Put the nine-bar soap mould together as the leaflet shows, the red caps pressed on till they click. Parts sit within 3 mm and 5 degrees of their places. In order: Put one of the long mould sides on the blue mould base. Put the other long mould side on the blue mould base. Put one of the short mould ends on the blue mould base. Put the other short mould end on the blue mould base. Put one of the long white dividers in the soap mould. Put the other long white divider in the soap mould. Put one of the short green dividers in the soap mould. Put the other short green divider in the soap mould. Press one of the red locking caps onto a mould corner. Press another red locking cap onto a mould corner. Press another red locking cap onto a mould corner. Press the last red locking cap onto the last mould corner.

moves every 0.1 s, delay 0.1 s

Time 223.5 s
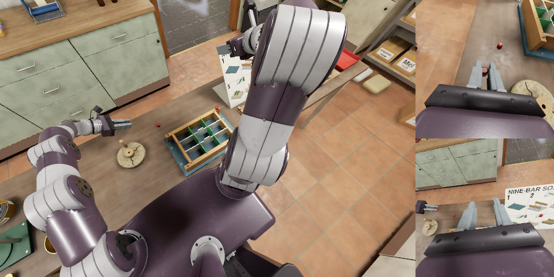C562 R515598396448558563577501563040e528534299 L404679365569556546556499417016e398607294

hold
hold
L511495496
L524490491
L538485486
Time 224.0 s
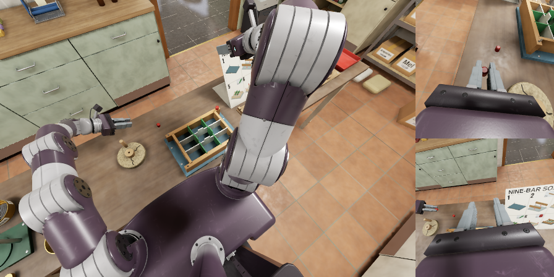C562 R515598396448558563577501563040e528534299 L407676364569556547556500417016e399603294

L549481483
L555479481
L557479480500501499500
L557478480
L556480480
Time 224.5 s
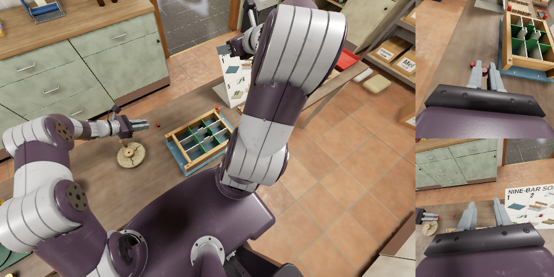C562 R515598396448558563577501563040e528534299 L434667356568556547557500418016e412581291

L551489482
L542499485
L526510490
L511516496
L503512498
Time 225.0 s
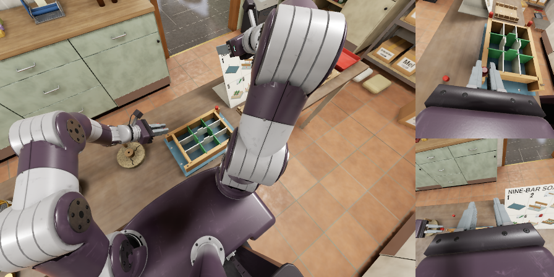C562 R515598396448558563577501563040e527534299 L455666349569556546556500417016e425572289

L500505498501500500500
hold
hold
hold
hold
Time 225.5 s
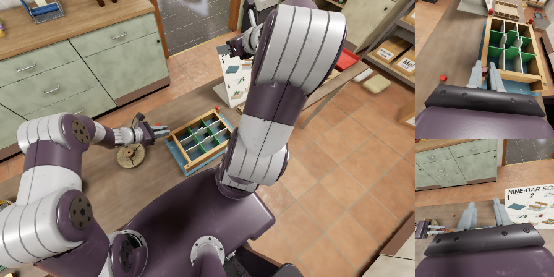C562 R515598396448558563577501563040e528534299 L455668349569556547556500417016e425575290

hold
L500501500
L501502500499500500500
L502503500
L501503500
L501504499
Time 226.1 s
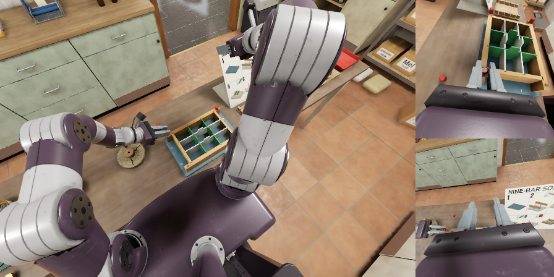C562 R515598396448558563577501563040e528534299 L456669349569556546556499417016e426576291

L500504499
L500504499
L500504499
L500504498
L500504498
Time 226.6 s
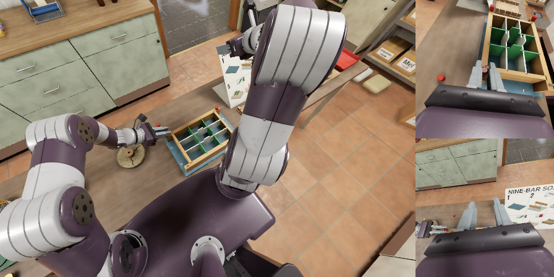C562 R515598396448558563577501563040e528534299 L456672349569556546556499417016e426578292

L500504499
L500504499
L499504499
L499504499
L500506499
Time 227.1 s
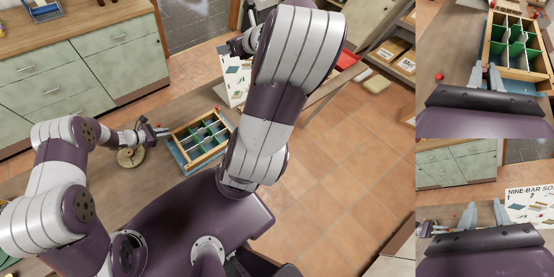C562 R515598396448558563577501563040e528534299 L456674349569556546556499417016e425580293

L500508499
L500499500
hold
hold
hold
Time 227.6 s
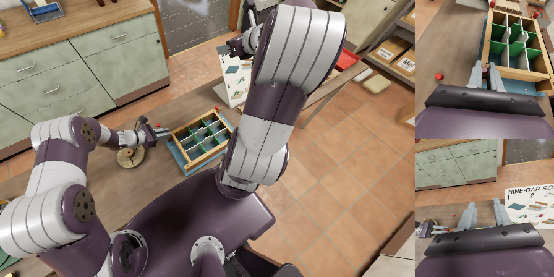C562 R515598396448558563577501563040e528534299 L456675349569556546556499417016e425580293

hold
hold
L500497499
L500496499
hold
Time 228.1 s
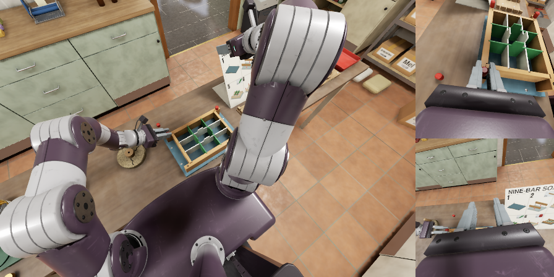C562 R515598396448558563577501563040e528534299 L456675349569556546556499417016e425580292

hold
L500499498500500500500
hold
hold
hold
L500499499500500500500
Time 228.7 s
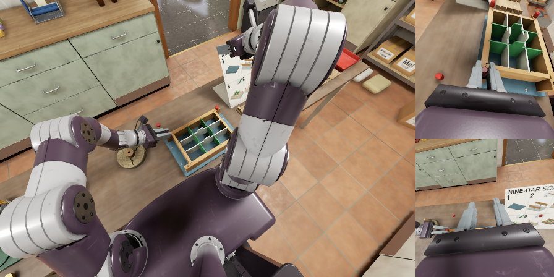C562 R515598396448558563577501563040e528534299 L456675349568556546556500417016e425580292

hold
hold
hold
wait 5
L500499499500500500512
hold
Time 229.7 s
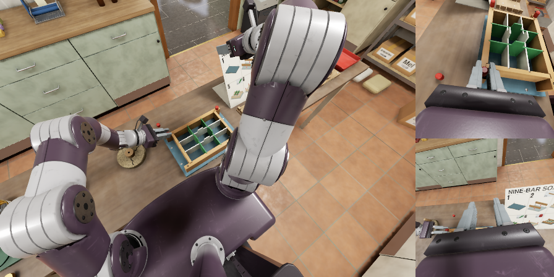C562 R515598396448558563577501563040e528534299 L456675349568557546556500417016e425580293

hold
hold
L500493499
L500480498500500499500
L495470504500500499505
L486469516
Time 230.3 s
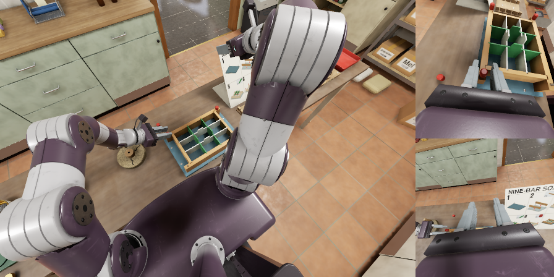C562 R515598396448558563577501563040e528534299 L456673349568557546556500417028e426577291

L477477530500501501500
L469492541
L469513541499500501500
L474534533
L483541521
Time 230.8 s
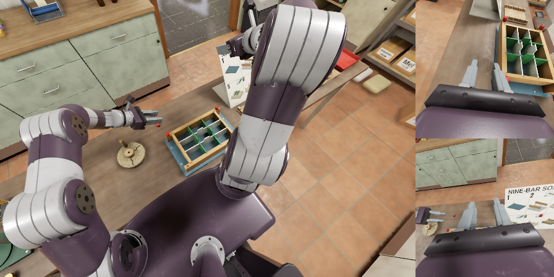C562 R515598396448558563577501563040e528534299 L443665366569558544555499416033e420580296

L490533512501499501500
L495521505
L498510501
L499503500
hold
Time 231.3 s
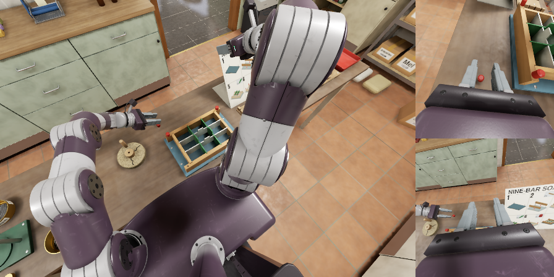C562 R515598396448558563577501563040e528534299 L438679373568558544555499416033e417597301

hold
hold
L499508498
L498517498
L498520498
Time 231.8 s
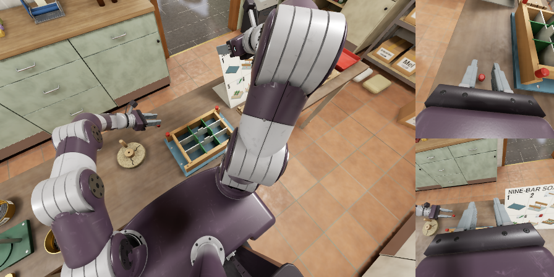C562 R515598396448558563577501563040e528534299 L438682373568558545555500417033e417598302

L498518498500500500500
L499515498
L500512499
L500508499
L500503499
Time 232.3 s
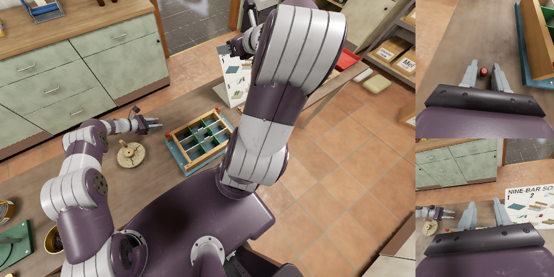C562 R515598396448558563577501563040e528534299 L437691372568558544555499417033e416607302

hold
hold
hold
L500499499500500500467
hold
hold
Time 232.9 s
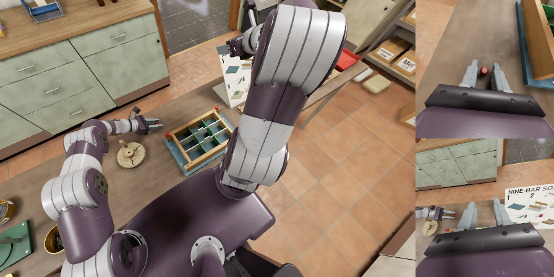C562 R515598396448558563577501563040e528534299 L437692372568558545555499417032e416608302

hold
L500495499
L500488499
L500480498
L500472498
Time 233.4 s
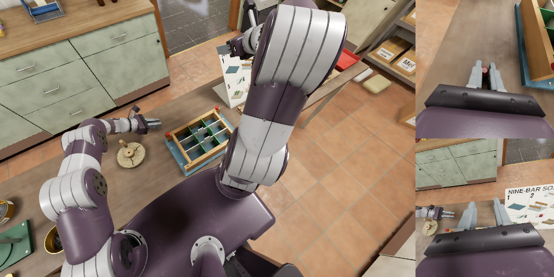C562 R515598396448558563577501563040e528534299 L437689373568558545555500417017e416606302

L500472499
L500478499
L500487498
L500494499
hold
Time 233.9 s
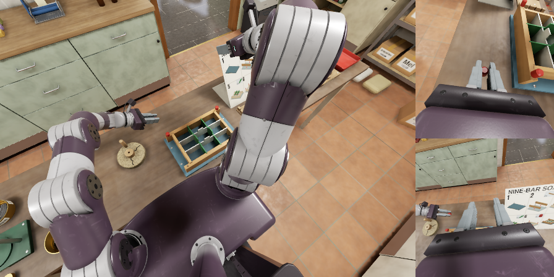C562 R515598396448558563577501563040e528534299 L437678372568558545555499417017e417596301

L500499499
hold
L502494495500501500500
L507487488500504500500
L515478478500508500500
L523469468500513500500
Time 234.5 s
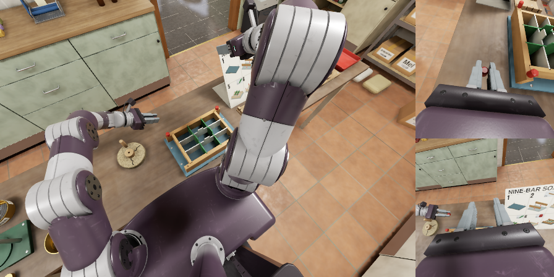C562 R515598396448558563577501563040e528534299 L439676370569558543553500415017e417593300

L529468459500517500500
L533472453500519500500
L535480449499520499500
L536489447499521499500
L538495445500522499500
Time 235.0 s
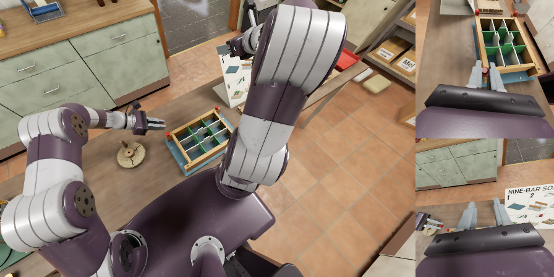C562 R515598396448558563577501563040e528534299 L454662349578559523528501404017e423575294

L538499445500522500500
L537500445499522500500
L536500445499522500500
L532504450500520499500
L526511459500517499500
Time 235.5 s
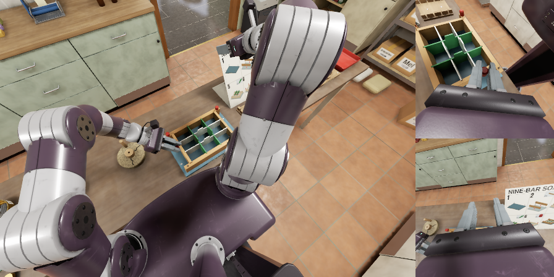C562 R515598396448558563577501563040e528534299 L472661323581558495493501400017e434568289

L518517471499512500500
L508520486
L502517495
L500509498
L500502499501500500500
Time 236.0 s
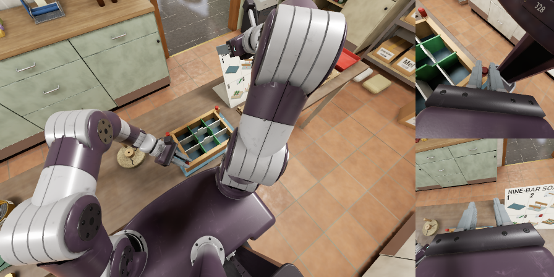C562 R515598396448558563577501563040e528534299 L482669308578558477472500404017e439573292

hold
L500499498
hold
hold
L499499499
L498500500499500500500
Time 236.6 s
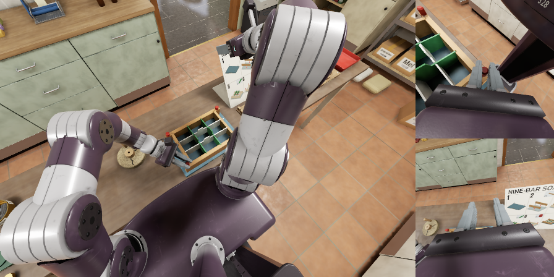C562 R515598396448558563577501563040e528534299 L482670308578558477472501404017e439573292

L497501500498500500500
L498503500
L499504499
L500504499
L500504499
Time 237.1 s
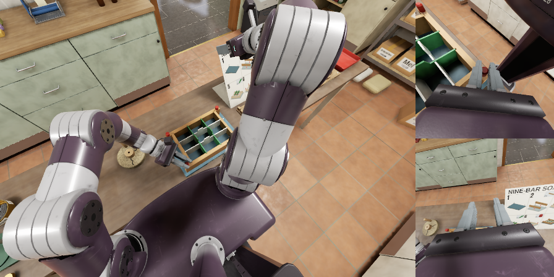C562 R515598396448558563577501563040e528534299 L482671308578557476472499404017e439575293

L500504499
L500504499
L499505498
L499505498
L500504499
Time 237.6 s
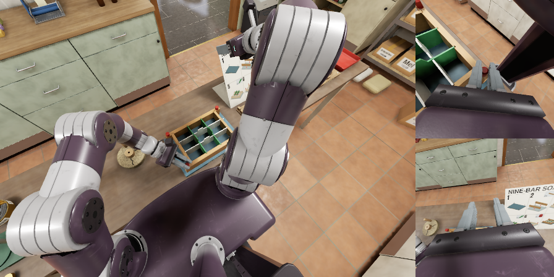C562 R515598396448558563577501563040e528534299 L482674308578557476472499404017e439577294

L500504499
L500506499
L499508499
L499500499
hold
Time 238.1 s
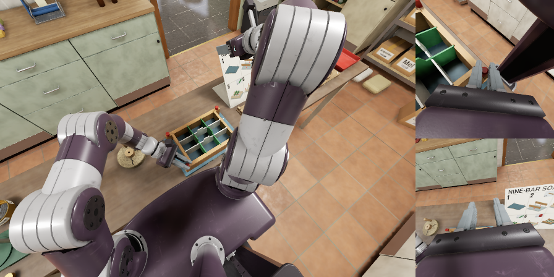C562 R515598396448558563577501563040e527534300 L482675309579556476471499404017e438579295

hold
L499499499500500500500
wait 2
L499498499
L499496499
hold
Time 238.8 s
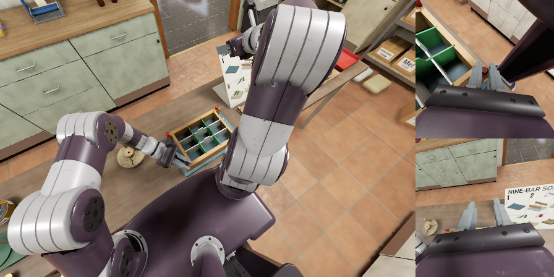C562 R515598396448558563577501563040e528534299 L482675308578557476472499404017e438578294

hold
hold
L500499498
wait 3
L500499499
hold
